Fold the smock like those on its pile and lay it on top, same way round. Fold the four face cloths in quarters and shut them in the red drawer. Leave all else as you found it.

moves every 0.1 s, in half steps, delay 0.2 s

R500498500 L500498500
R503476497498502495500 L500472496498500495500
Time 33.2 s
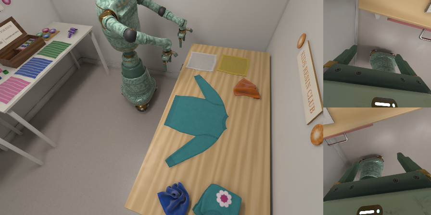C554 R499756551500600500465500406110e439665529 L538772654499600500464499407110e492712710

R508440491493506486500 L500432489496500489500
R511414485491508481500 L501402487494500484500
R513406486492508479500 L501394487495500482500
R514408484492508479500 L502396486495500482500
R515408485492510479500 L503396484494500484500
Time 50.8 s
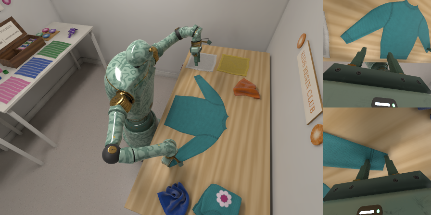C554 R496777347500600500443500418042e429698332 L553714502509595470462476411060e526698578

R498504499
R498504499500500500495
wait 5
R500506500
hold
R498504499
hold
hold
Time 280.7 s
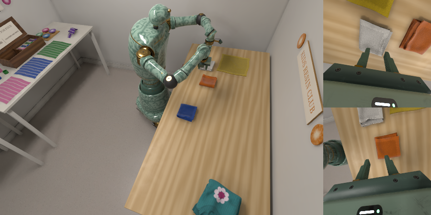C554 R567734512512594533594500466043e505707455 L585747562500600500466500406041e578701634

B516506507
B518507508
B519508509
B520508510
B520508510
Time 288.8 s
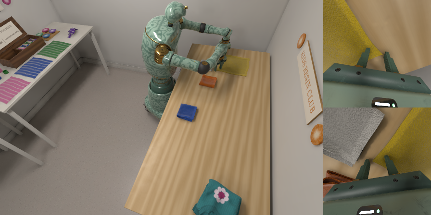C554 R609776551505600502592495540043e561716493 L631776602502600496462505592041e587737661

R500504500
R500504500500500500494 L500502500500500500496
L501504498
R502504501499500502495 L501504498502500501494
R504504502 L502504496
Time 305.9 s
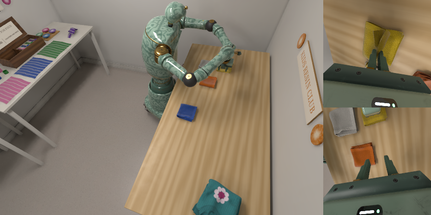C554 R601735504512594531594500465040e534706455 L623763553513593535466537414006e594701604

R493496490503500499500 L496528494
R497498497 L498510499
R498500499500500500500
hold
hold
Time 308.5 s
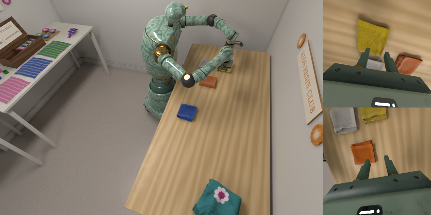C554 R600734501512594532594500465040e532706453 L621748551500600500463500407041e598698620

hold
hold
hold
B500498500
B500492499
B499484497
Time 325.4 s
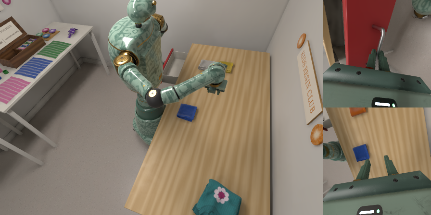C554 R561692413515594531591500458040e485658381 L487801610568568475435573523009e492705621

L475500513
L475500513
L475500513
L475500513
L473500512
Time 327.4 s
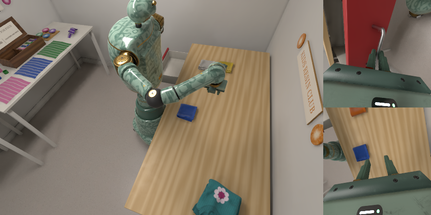C554 R561692413515594531591500458040e485658381 L475801614568568475435573523009e482707620

L477502514
L477502512
L477502512
L475502513
L475502513
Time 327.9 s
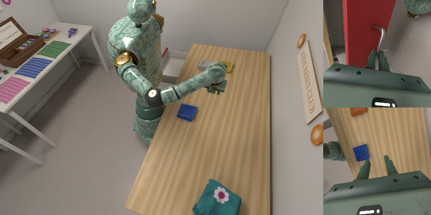C554 R561692413515594531591500458040e485658381 L472801615568568475435573523009e480708619

L475502513
L477502514
L477502514
L477502514
L475502513
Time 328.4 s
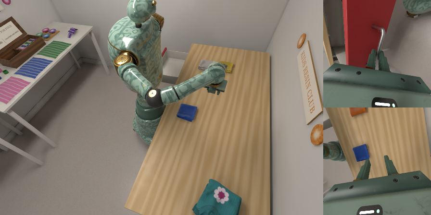C554 R561692413515594531591500458040e485658381 L469801617568568475435573523009e477708619

L477502514
L477502514
L477502514e492506494
L477502514
L477502512
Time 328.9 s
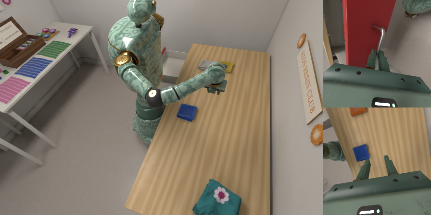C554 R561692413515594531591500458040e485658381 L466801618568568475435573523009e474709618

L477502514
L475502513
L477502514
L477502514
L477502514
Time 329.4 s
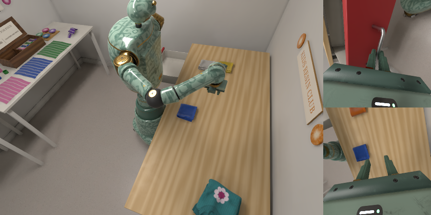C554 R561692413515594531591500458040e485658381 L463801619568569475435573523009e472710617

L477502514
L477502514
L477502512
L479502513
L482502512
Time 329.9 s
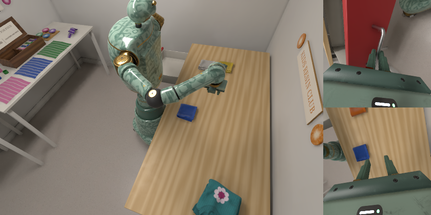C554 R561692413515594531591500458040e485658381 L460801620568569475435573523009e469711616

hold
hold
hold
L499500502500500500500
hold
hold
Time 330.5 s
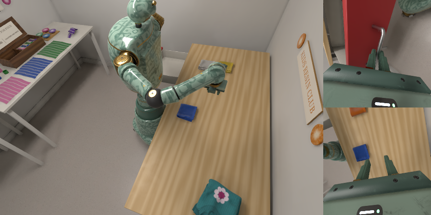C554 R561692413515594531591500458040e485658381 L459801620568569475435573523009e467711615

hold
L500500500
hold
hold
hold
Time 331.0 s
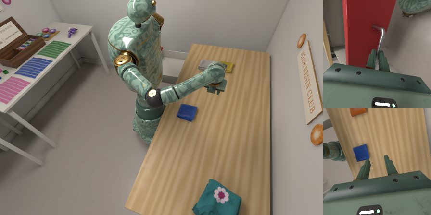C554 R561691413515594531591500458040e485658381 L459801620568569475435573523009e467711615

L500500500500500500516
hold
hold
hold
L495496502
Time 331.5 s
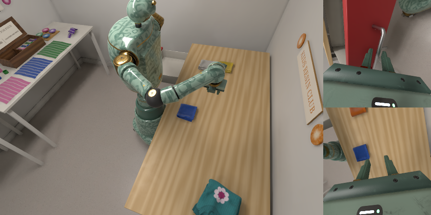C554 R561691413515594531591500458040e485658381 L459801620568569475435573523025e468711615

L470478513501502503500
L450458524503502503504
L459440524506500507500
L484430517509498510504
L499424513510498513500
L508426512510498511506
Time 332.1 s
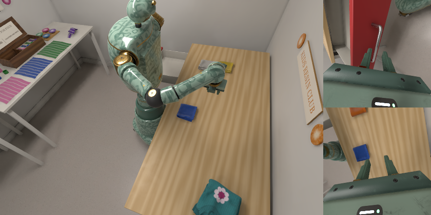C554 R561691413515594531591500458040e485658381 L451793624566571476433570525029e466706619

L539448506512494507500
L575470498512488503505e580458522
L595480493513486501500e582458516
L596482494513486501505
L596482494513484501500
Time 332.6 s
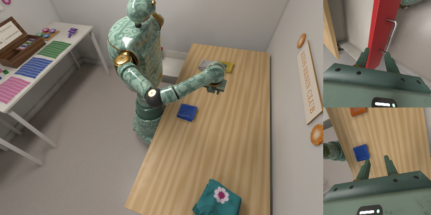C554 R561691413515594531591499458040e485658381 L459778626561579488426561528044e484691629

L588482493511484500500
L554488495
L520496498
hold
L497500501500500500500
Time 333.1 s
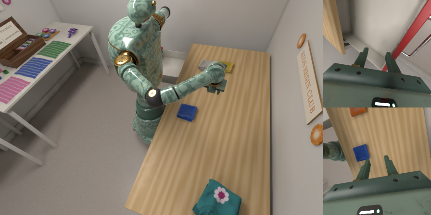C554 R561691413515594531591500458040e485658380 L482774624560580503422557524049e500679632

hold
L504498500500498500500
L533496495501492498500
L564496493502484496500
L578494491502480496500
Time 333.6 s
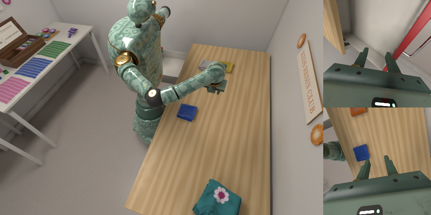C554 R561691413515594531591500458040e485658380 L482774624560580503422557524049e500678632

L581494490499478497500
L580494491499478497500
L580494491500478496500
L578494491500478496500
L579492489500478496500
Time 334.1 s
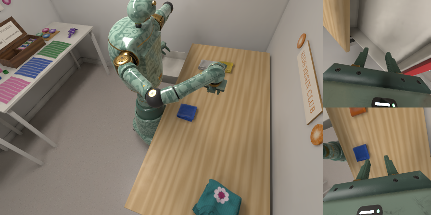C554 R561691413515594531591500458040e485658380 L502773622560579515420559510049e506669632

L574486485494478499500
L569480478486476503500
L567476472483476504500
L565476472482474501500
L567476472482474501500
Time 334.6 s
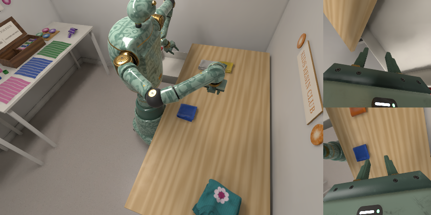C554 R561691413515594531591500458040e485658380 L522770618557579523421560490049e509661631

L567476472483474504500
L567476472483476504500e496474500
L567476472482476501500e493484501
L567476472482474501500
L563478475483476504500
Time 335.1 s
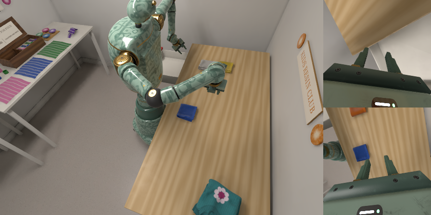C554 R561691413515594531591500458040e485658381 L540764611549584523425554463049e510652631

L540486483488486501500
hold
hold
hold
hold
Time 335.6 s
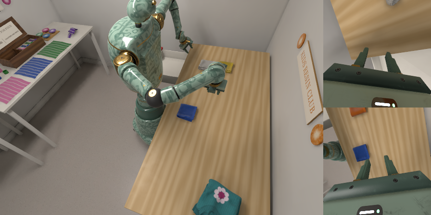C554 R561692413515594531591500458040e485658381 L553760606544587521431548445049e510651631

hold
L499500502
hold
L499500502
hold
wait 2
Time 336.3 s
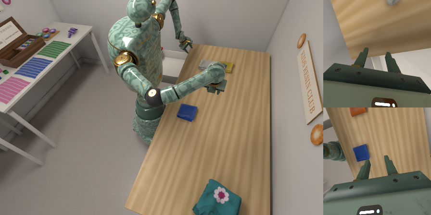C554 R561691413515594531591500458040e485658381 L553760606544587521431548445049e510651631

L503500499500498500500
L517500496501498498500
L540498493503496493500
L565496487505490489500
L587494481506484487500
L600490476504480486500
L604484471501474487500
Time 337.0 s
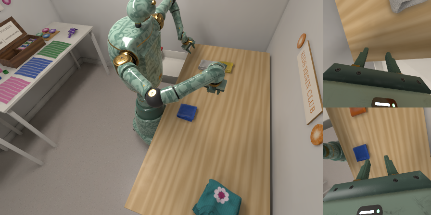C554 R561691413515594531591500458040e485658381 L560760605547585524436552444049e511656631

L600480467499468493500e526592476
L586478463493464501500e523600468
L564482463485462513500e519602460
L546484459476464520500e518596453
L524494456468470528500e516590448
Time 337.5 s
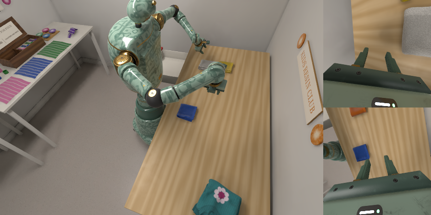C554 R561692413515594531591500458040e485658380 L586756597544582536455555429049e518678625

L507500453465478530500e511582446
L495502452461486533500e509574445
L488504453460492531500e505562448
L485504459463496525500e502550455
L485504465468500519500e499538462
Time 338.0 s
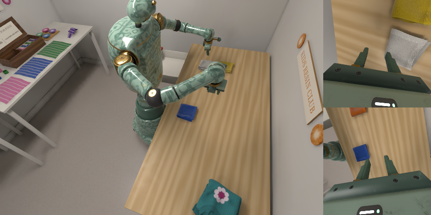C554 R561691413515594531591500458040e485658381 L592754585513598517465520408049e522701612

L487504475477502512500e499528473
L493502486486502507500e500514485
L498500495e501506494
hold
hold
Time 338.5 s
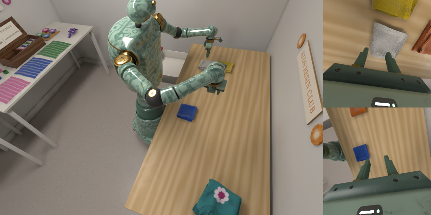C554 R561691413515594531591500458040e485658381 L588756577496599491465490407049e522710603

L500502500
L502520501500500500500
L504540500497500501496
L507550499495502502500
L507548499493502501500
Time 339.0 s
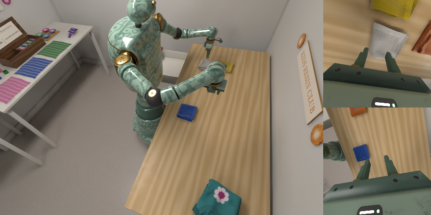C554 R561691413515594531591500458040e485658381 L589759577496599490465489407046e522711602

L505542498
L503534499
L500530500
L499526502
L499516502
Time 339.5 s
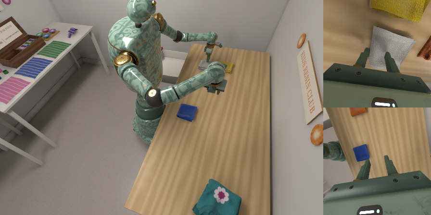C554 R561691413515594531591500458040e485658381 L590770576495599486464485408045e522715597

hold
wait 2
L498500499
L498504499
L500506500
L500506500
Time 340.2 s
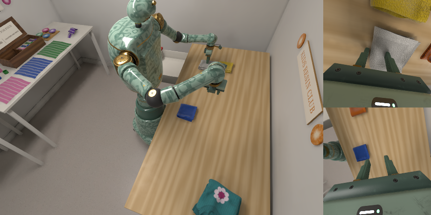C554 R561691413515594531591500458040e485658381 L590773576495599486464485408045e522716596

L500506500
L500508500
L500506500
L500504500
L500504500
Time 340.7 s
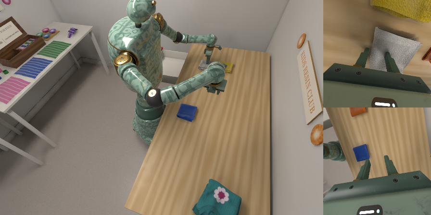C554 R561691413515594531591500458040e485658381 L590775576495599486464485408045e522716595

hold
L499504502
L499506502
hold
hold
L500506500503500499496
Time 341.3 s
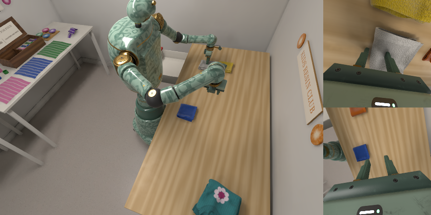C554 R561691413515594531591500458040e485658381 L590776576495599486464485408046e522716595

L498506499
L498506499502500501495
L499506497
L498506499500500500495
L497506497
L496506498503500499495
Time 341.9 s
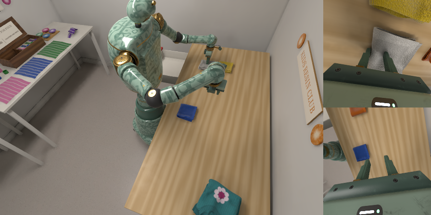C554 R561691413515594531591500458040e485658381 L590776576495599486464485408037e522716595

hold
L498508499502500501495
L497508497
L496508498500500500494
L497506497
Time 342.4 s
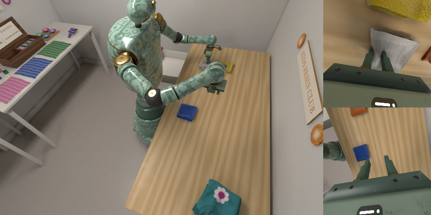C554 R561691413515594531591500458040e485658381 L590775575495599486464485408023e522716595

L497508497502500501490
L495508496502500501491
L495508496502500501494
L494508493500500500494
L494506493500500500495
